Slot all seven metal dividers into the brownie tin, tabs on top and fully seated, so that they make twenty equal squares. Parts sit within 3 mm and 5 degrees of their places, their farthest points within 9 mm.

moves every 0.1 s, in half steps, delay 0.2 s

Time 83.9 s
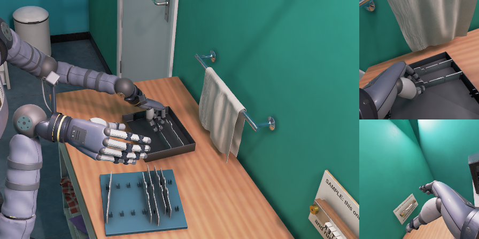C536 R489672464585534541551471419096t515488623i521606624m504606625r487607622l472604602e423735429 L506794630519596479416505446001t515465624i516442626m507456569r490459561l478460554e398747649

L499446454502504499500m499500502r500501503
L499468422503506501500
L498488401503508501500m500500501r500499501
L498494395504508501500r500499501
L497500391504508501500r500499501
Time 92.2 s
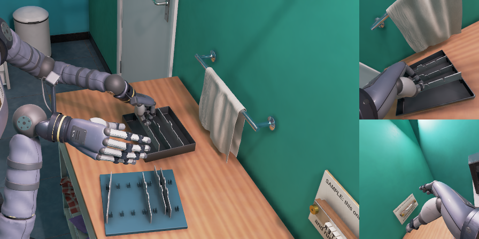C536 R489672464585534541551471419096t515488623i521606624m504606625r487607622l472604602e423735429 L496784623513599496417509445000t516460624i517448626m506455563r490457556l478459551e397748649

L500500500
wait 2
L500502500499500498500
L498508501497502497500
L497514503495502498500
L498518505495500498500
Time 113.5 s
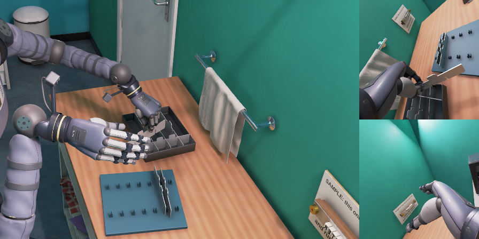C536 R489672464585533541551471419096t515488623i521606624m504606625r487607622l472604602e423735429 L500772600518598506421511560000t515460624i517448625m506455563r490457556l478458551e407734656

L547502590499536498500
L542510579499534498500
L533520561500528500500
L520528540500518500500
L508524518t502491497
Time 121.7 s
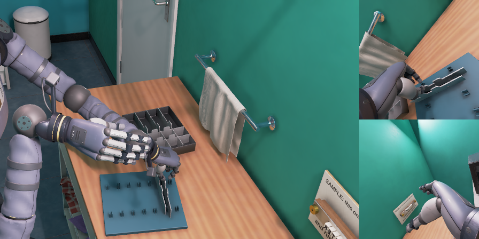C536 R489672464585533541551471419096t515488623i521606624m504606625r487607622l472604602e423735429 L515786552498598519405504470001t515465624i516441625m507456574r490460566l479461560e436742594

L500506500
hold
hold
Lt500498500i501503500
Lt500497500i501504500
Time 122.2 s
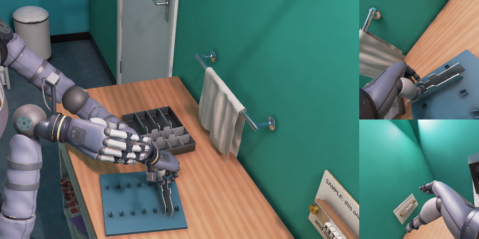C536 R489672464585533541551471419096t515488623i521606624m504606625r487607622l472604602e423735429 L515790551498598519405504470001t515465624i516441625m507456574r490460566l479461560e435743593

hold
Lt500497500i500504500
Li500504500
Lt499497501i500504500
Lt500499500i500502499
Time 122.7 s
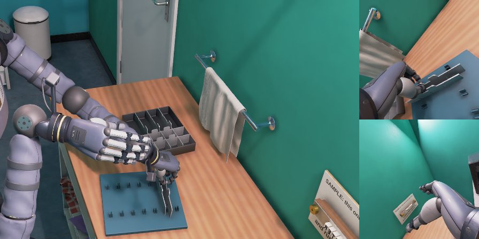C536 R489672464585533541551471419096t515488623i521606624m504606625r487607622l472604602e423735429 L515790551498598519405504470000t515462624i517445625m507456574r490460566l479461560e435743593

Lt501495498i501506498m500500499r500500499l500500499
Lt502491496i502510496m500500497r500500497l501500497
Lt501489496i501506497
Lt501484496i501508497m500500497r500500497l501499497
Lt501485496m500500497r500500497l501499497
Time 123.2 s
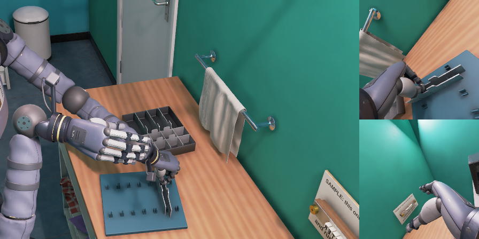C536 R489672464585533541551471419096t515488623i521606624m504606625r487607622l472604602e423735429 L515790551498598519405504470000t515463624i517451625m507456573r490460564l479461558e435743593

Lm500500497
Lm500500497r500500497l500500498
hold
L500500500m500500497r500499497l500500498
L500490500
L500474500m500500497l500499498
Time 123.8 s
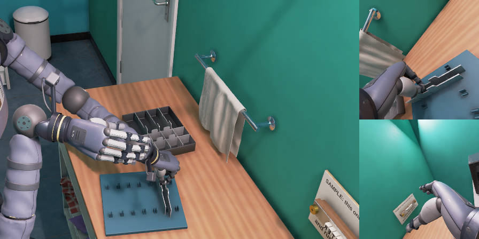C536 R489672464585533541551471419096t515488623i521606624m504606625r487607622l472604602e423735429 L515790551498598519405504470000t515462625i517451625m507456567r490460559l479460554e435743593

L501452502
L501436502t502485495m500499498r499499499l500499499
L500420506500502500500
L497418516500508500500e517478530
L496438544500520500500r500498499l500499500e505488564
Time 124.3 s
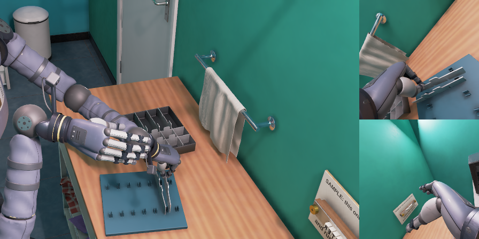C536 R490672464585534541551471419096t515488623i521606624m504606625r487607622l472604602e423735429 L515781552499598519405505470000t515462625i517451625m507456563r490459557l478459551e437741594

L494468570499530498500e487502593
L493490585499534498500
L489500586499536498500
L490502584497538499500
L492500583497538499500
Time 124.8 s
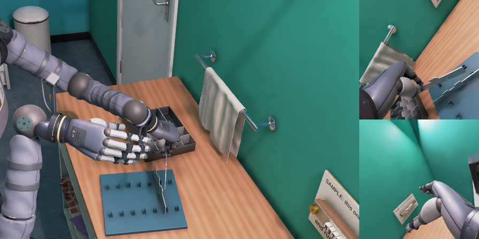C536 R489672464585533541551471419096t515488623i521606624m504606625r487607622l472604602e423735429 L514768564504598519401506489000t515462625i517451625m507455563r490457556l478458551e436739612

L490502584499538498500
L491502585499536498500
L491502585497536499500t503485495i501507498
L493502585497538499500e454466581
L491502585499538498500
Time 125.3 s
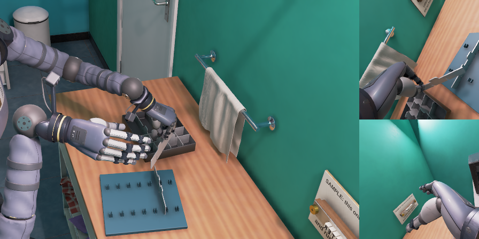C536 R489672464585533541551471419096t515488623i521606624m504606625r487607622l472604602e423735429 L512769587511598516403507523000t515462625i517451625m507455563r490457556l478458551e424738638

L491500585499536498500
L490502584497536499500i502511496
L493502585497538499500
L493502585497538499500
L493502585499538498500
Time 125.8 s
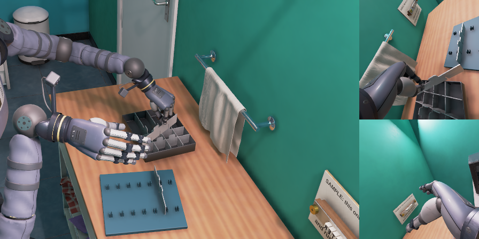C536 R489672464585533541551471419096t515488623i521606624m504606625r487607622l472604602e423735429 L510769609517598510416509554000t515460625i516448626m507455563r490457556l478458551e412729656

L492502583499538498500
L494504580499536498500
L493514568497530497500
L496526550497524499500
L496528527500514500500
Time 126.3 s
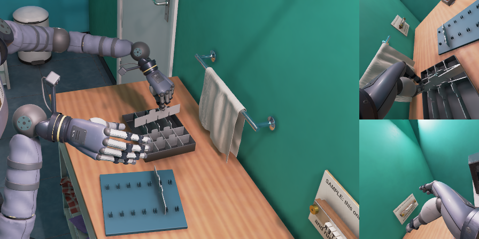C536 R489672464585533541551471419096t515488623i521606624m504606625r487607622l472604602e423735429 L508770631521598502439511579000t515460625i517448626m507455563r490457556l478458551e408724661

L499520509
L499514498
L499506498
hold
hold
